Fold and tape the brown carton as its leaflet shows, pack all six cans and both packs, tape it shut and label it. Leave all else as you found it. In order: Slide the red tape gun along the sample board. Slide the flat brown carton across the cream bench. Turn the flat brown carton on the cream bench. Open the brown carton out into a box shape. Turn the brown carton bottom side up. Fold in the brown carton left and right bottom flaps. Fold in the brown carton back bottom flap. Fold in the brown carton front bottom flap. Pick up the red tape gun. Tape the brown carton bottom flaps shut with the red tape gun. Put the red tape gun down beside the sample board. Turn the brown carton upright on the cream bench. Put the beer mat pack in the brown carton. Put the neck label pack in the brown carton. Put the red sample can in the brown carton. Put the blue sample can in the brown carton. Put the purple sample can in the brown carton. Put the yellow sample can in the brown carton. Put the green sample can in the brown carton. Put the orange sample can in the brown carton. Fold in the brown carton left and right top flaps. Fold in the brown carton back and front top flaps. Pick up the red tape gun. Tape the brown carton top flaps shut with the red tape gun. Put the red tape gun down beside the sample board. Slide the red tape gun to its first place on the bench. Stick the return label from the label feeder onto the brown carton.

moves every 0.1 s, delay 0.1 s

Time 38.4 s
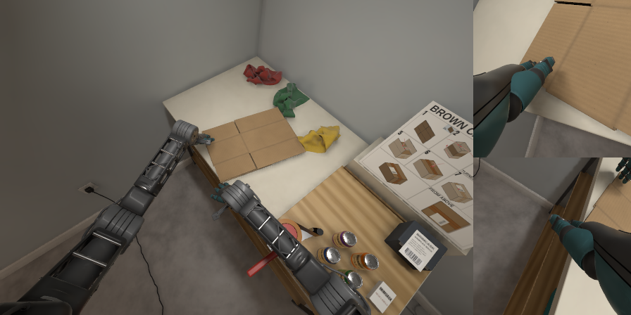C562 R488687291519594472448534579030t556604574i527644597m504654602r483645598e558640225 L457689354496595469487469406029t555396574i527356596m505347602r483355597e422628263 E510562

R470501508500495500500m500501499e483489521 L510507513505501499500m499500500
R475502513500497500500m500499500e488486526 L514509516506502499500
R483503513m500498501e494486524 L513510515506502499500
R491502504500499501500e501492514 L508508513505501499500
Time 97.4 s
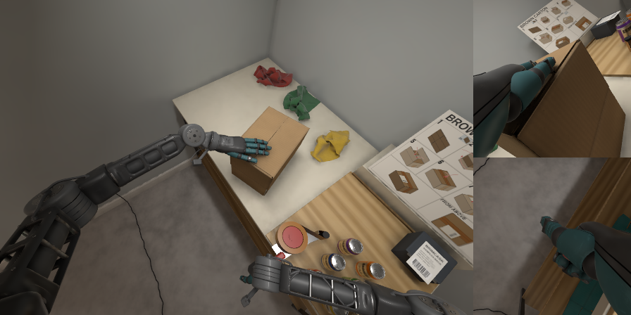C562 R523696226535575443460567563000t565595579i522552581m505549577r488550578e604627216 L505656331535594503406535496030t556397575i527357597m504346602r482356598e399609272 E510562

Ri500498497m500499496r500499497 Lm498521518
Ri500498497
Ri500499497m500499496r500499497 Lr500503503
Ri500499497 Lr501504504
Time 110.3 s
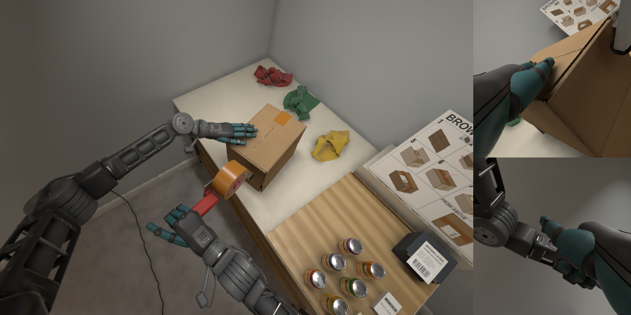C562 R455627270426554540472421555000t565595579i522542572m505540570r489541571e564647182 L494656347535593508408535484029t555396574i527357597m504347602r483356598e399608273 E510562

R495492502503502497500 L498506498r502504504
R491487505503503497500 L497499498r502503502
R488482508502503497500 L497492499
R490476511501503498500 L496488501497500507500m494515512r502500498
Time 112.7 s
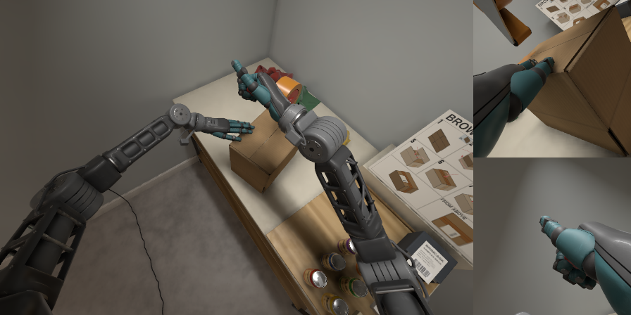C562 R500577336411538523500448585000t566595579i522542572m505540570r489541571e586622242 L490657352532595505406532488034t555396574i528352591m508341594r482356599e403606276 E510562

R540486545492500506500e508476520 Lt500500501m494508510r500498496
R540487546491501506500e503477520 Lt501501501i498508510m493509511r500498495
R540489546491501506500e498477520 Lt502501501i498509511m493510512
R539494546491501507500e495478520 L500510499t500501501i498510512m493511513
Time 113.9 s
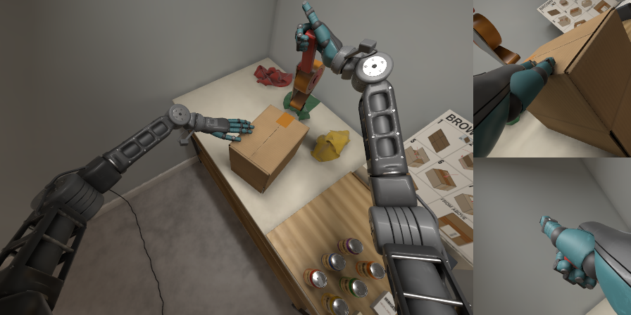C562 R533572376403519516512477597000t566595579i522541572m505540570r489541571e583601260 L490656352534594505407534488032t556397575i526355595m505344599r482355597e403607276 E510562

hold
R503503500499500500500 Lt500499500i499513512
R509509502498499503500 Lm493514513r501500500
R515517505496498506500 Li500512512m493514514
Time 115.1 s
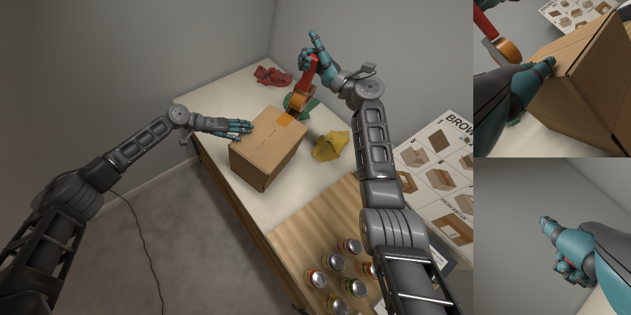C562 R541586378401498512512500599000t566594580i521540573m504540570r488542570e580605259 L490655352535594506407535488029t557397574i526357598m504347602r483354597e403607275 E510562

R489494489496500503500i501501494m501502495 Lt497499500
R486491484499500500500 Lt500499500
R482490481501500498500m501502494 Lt499500500m493515514
R479491478502500497500 Lt502501500i501510510
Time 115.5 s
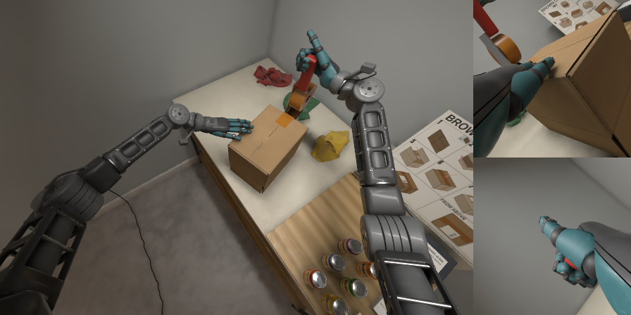C562 R536583372401502511511493599000t566594580i521539573m505539569r488542571e582609256 L490655352535594506407535489029t557396574i526358598m504347602r482355597e403607275 E510562

R477493476504500496500
R477496474505500496500 Lt498499500
R476500474505500495500e508515484 Lt499500500i501510510
R476503474506500495500e508514484 Lt499500500
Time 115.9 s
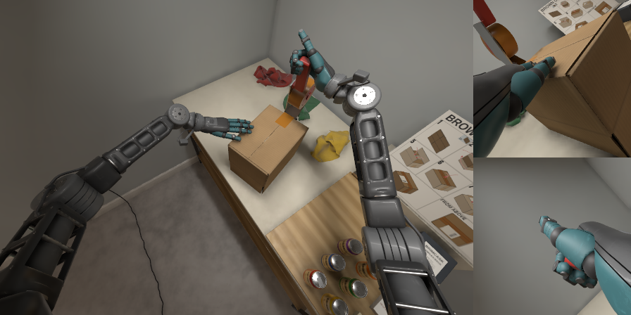C562 R528582363402512512510478597000t566594580i522539573m505539569r488542570e584615250 L490655352535594506407535488029t555396574i526357597m504346601r482355597e403607275 E510562

R477505475506500494500
R477507475506500494500
R477509475506500494500 Li502510510
R477510474507500494500 Li502510509
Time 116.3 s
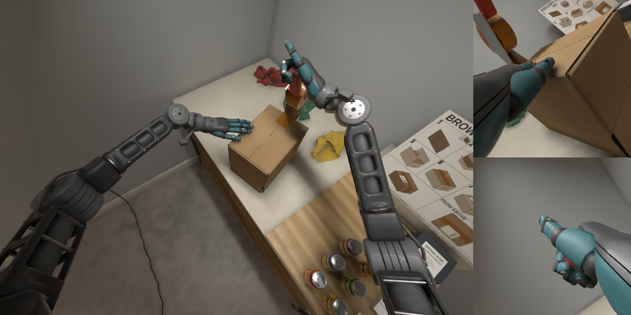C562 R521585355403521515506465593000t566594580i522539573m505539569r488542570e587620245 L490655352535594506407535488030t555396574i526357597m504346601r482355597e403607275 E510562

R478510474506500494500
R478511474506500494500
R478513475506500494500
R478516476507500494500 Lm493517515
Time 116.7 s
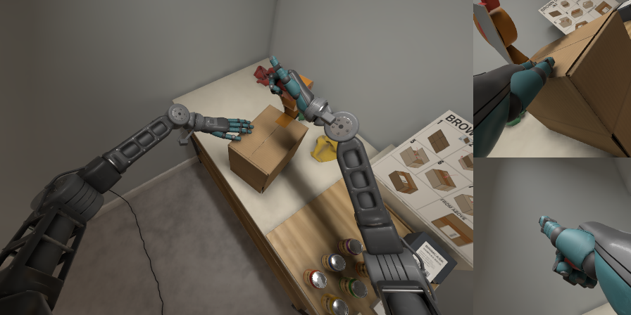C562 R513588346407530519501451587000t566594580i522539572m505539569r488542570e588624239 L490656352535594506407535488029t555396574i527357597m504346601r482355597e403607275 E510562

R479515476506500494500i500501494 Li502510510
R479513475505500495500
R479511475503500497500
R480510476502500498500 Li502509509
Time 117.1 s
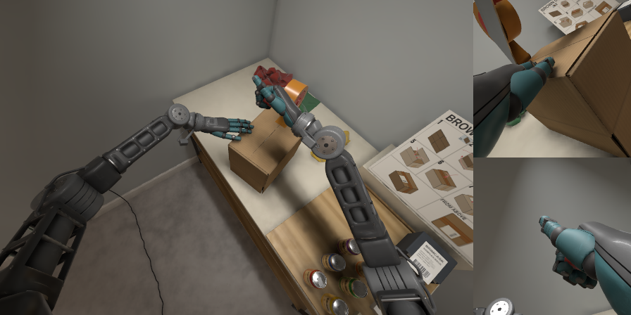C562 R505593337410537522497442582000t566594579i521539572m505539569r488541570e588628234 L490655352535594506407535488029t555396574i527357597m504346602r482355597e403607275 E510562

R480508476501500499500
R482507477501500500500
R485506480501500500500
R489505486
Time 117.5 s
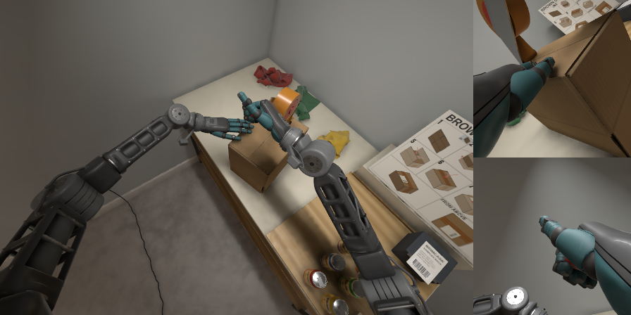C562 R498596327411539524495439579000t566595579i521539572m505539569r488541570e587632229 L490655352535594506407535488029t555396574i527357597m504346601r482355597e403607275 E510562

R494503493
Li502509509
hold
hold
R494504492499500501500
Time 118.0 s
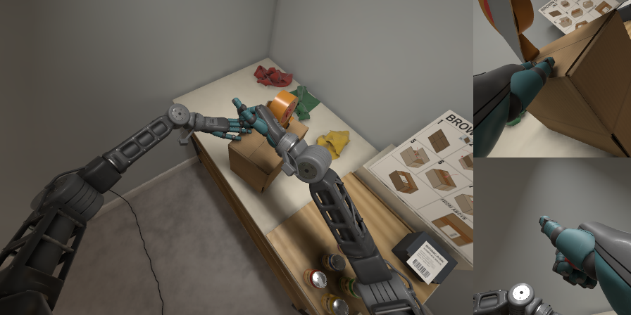C562 R497597327411539524494439579000t566595579i521539572m505539569r488541570e586632228 L490655352535594506407535488030t555396574i527357597m504346601r482355597e403607275 E510562

R487506484501500500500 Lm494518516
R480509476502500499500 Li502508509
R478511474502500498500
R477512472502500498500
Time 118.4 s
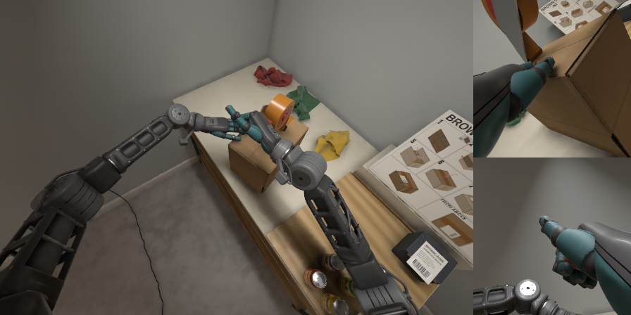C562 R490600319413542525492436577000t566595579i521539572m505539569r488541570e582636223 L490655352535594506407535488030t555396574i527357597m505346601r482355597e403607275 E510562

R476512471502500498500 Lm493518516
R476512470502500499500 Li502508508
R476512471502500499500
R477512471503500498500 Li502507507
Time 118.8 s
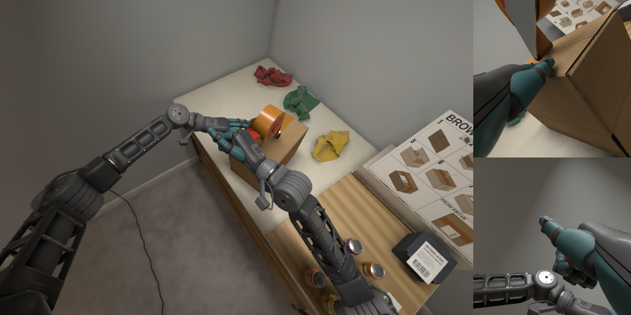C562 R481604307415544528489433573000t566595579i521539572m505539569r488541570e576642214 L490655352535594506407535488030t555396574i527357597m505346601r482355597e403607275 E510562

R477513472503499498500
R476513471502499499500
R476513471502500499500 Li502507507
R476513471502500498500 Lm493519516
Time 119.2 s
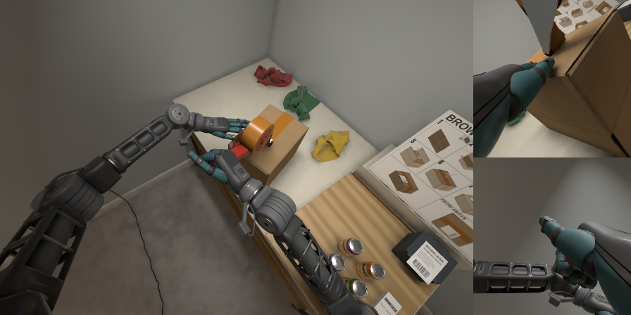C562 R472609298416546530486429569000t566595579i521539572m505539569r488541570e569645205 L490655352535594506407535488030t555396574i527357597m505346601r482355597e403607275 E510562

R477513472502500498500
R479512475502500499500e482505474 Li501508507
R481511476501500500500e484503475
R483510478501500499500e487502478 Lm493519517
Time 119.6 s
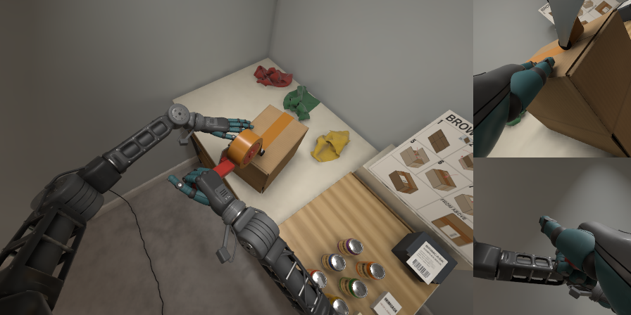C562 R464614287419548533483426565000t566595579i521539572m505539569r488541570e563647195 L490655352535594506407535488029t555396574i527357597m504346601r482355597e403607275 E510562

R483509480501499499500e489501481
R484510482502500498500e490501484 Li502507507
R485510483503500497500e492500486
R486510485505500497500e494500488
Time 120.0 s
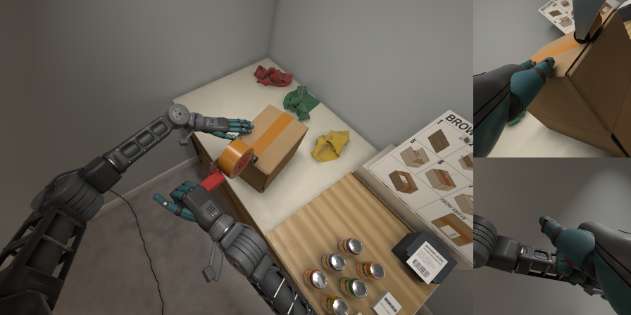C562 R457618280421551535479424562000t566595579i521539572m505539569r488541570e559647189 L490656352534594506407535488030t555396574i527357596m504346601r482355597e403607275 E510562

R486511487505499498500m500502494e494500490
R487512490505499497500r500501495e496500494
R488512492505500496500e497500496 Li502507508m493520518
R492511494504500496500r499501495e499500498
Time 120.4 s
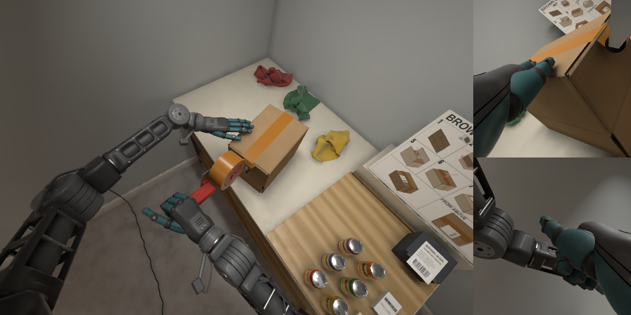C562 R451623275423551538476421556000t565595579i522540571m505538569r489539570e557647185 L490656352534594506407535488030t555396574i527357596m504346601r482355597e403607275 E510562

R495510496503500496500 Li502508509m493521518
R499506498503500496500 L499515497
Rr500501495
R501500500502500497500m500502494
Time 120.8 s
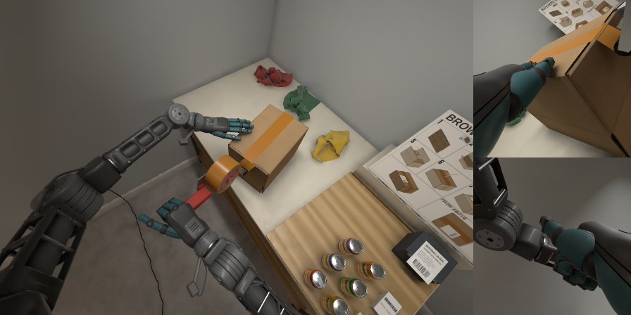C562 R449626274424552539474420555000t565595579i522540571m505538569r488539570e557647185 L490655352535594506407535488030t555396574i527357597m504346602r482355597e403607275 E510562

hold
hold
R503500501502500497500 Li502508507
R505500503503500497500
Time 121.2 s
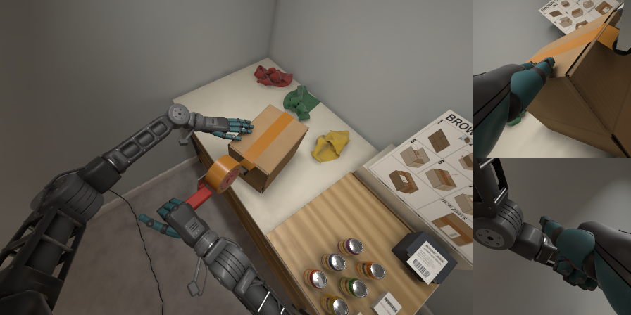C562 R450626274424552539474420555000t565595579i522540571m505538568r489538569e557647185 L490655352535594506407535488029t555396574i527357597m504346602r482355597e403607275 E510562

R507500506504500496500
R506500506504500496500 Li502508508
R505500506504500496500 Li502508508
R504502504504500496500
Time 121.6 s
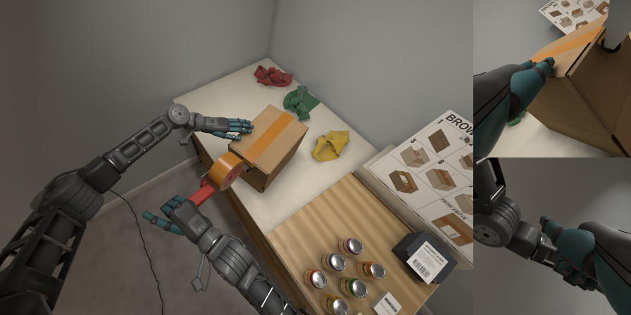C562 R452627277425552541472419551000t565595579i522540571m505538568r489538569e560647189 L490655352535594506407535488029t555396574i527357597m504347602r482355597e403607275 E510562

R503507502
R501512500r500502495
R500514500502500497500 Lm494521517
R500515500
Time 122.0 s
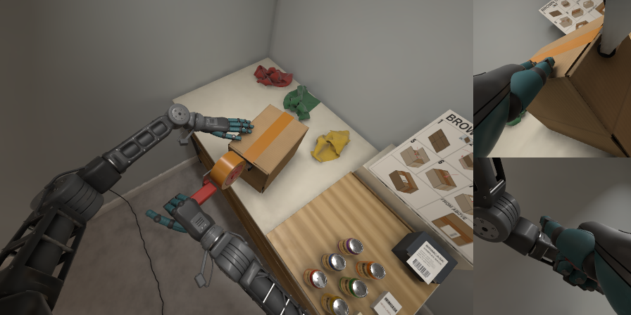C562 R453630278426552542471419550000t565595579i522540571m505538568r489538570e562647189 L490655352535594506407535488029t555396574i527357597m504347602r482355597e403607275 E510562

R500515500
R501514500502500497500r499502494
R501509500
hold
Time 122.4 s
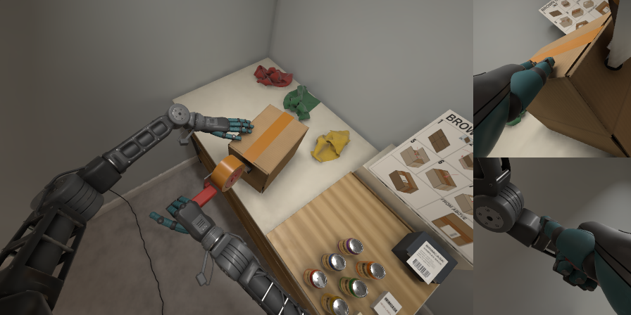C562 R452636278426553543471419550000t565595579i522540571m505538568r489538569e563647189 L490655352535594506407535488029t555396574i527357597m504347602r482355597e403607275 E510562

Li502507508
hold
R502498501 Li502507508m494521518
R505489504499500500500 Li502507507
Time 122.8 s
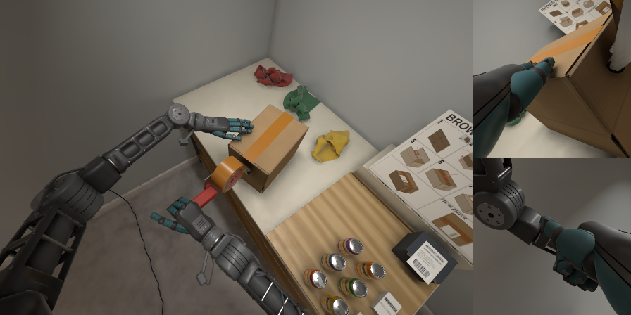C562 R452636278426553543471419550000t565595579i522540571m505538568r488538569e563647189 L490655352535594506407535488029t555396574i527357597m504347602r482355597e403607275 E510562

R508479508496500503500 Li502506506
R512470512493500505500 Lm494521518
R514465515492500506500r500502494 Li503507507
R516463517491500507500
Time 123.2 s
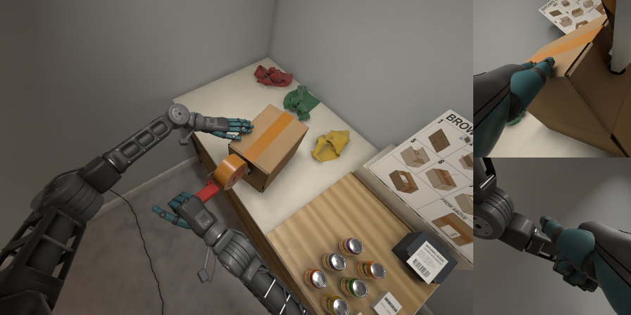C562 R455628282423550538477422558000t565595579i522540571m505537568r489537570e561647191 L490655352534594506407535488030t555396574i526356597m503346601r482355597e403607276 E510562

R516466518491499507500 Lm495522519
R517469518491499507500
R518470519491500507500
R518472519490500507500 Lm495522519
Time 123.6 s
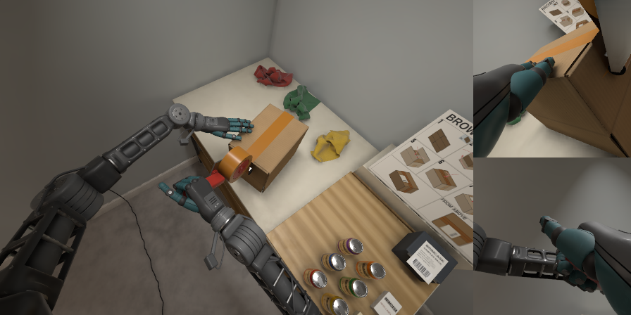C562 R461613289415544529489431571000t565595579i522540571m505537569r489537570e559647196 L490655352534594506407535488030t555396574i526356597m503346601r482355597e403607276 E510562

R519474519491500507500m500503493 Lm496522519
R519476519491500507500e507497523
R518478519491500507500e516495528 Lm496523519
R516481517492500505500e519494528 Li504507508
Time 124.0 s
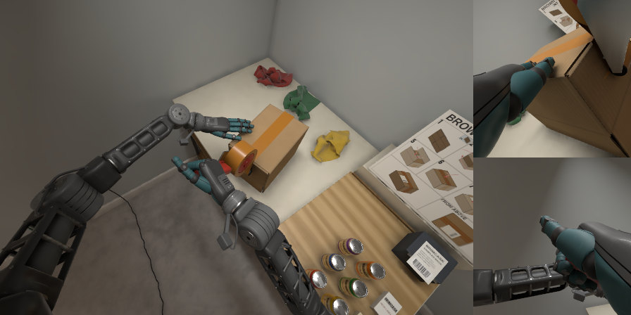C562 R467603296409535523498442582000t565595579i522540571m505537568r489537569e559647204 L490656352534594506407535487030t555396574i526357597m504346601r482355597e403607276 E510562

R514487514494500503500e518495523
R509493508498500501500e513497515 Lm496523519
R504497503e508499507 Li503509509
Re504499503 Li503510509
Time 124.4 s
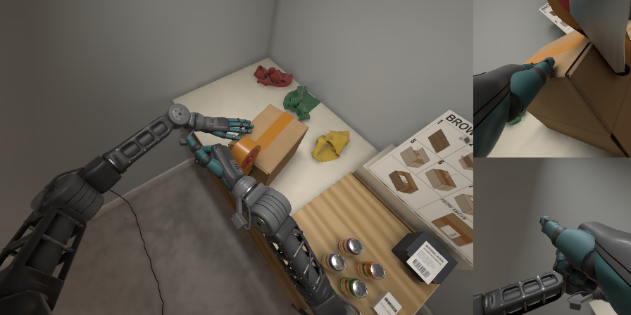C562 R471599300407531520501448586000t565595579i522540571m505537568r489537569e563645209 L490655352535594506407535487029t555396574i527357598m504347602r482355597e403607275 E510562

hold
R500501498 Li503507507
R495504491504500495500e507500499 Li503506506
R488508482505500494500e508501495 Li503506505
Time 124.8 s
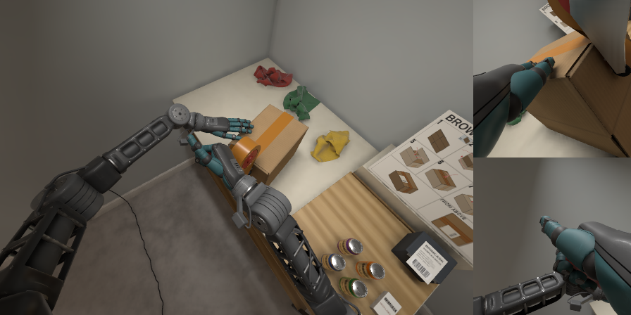C562 R471599300407531520501448586000t565595579i522540571m505537568r489537569e563645209 L490655352535594506407535487029t555396574i527357598m504347602r482355597e403607275 E510562

R481512473506499493500e501503486
R477514467507499493500e493505478
R477517465506499492500e492505474 Li503505506
R482519466504499490500e496504476
